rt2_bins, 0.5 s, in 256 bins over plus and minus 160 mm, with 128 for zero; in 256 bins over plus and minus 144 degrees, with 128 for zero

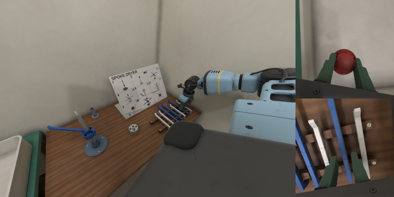R 328 -629 808, 8 -2 -100, -19 -98 0, 26. L 554 417 935, 37 -18 -91, -45 -89 -1, 34. Base. Head -50 38. Camera 179 -66 1297, 51 -60 -61, -76 -65 0

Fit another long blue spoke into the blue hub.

0 128 129 116 128 128 128 195 128 128 128 128 128 128 204 128 128 128 128 128
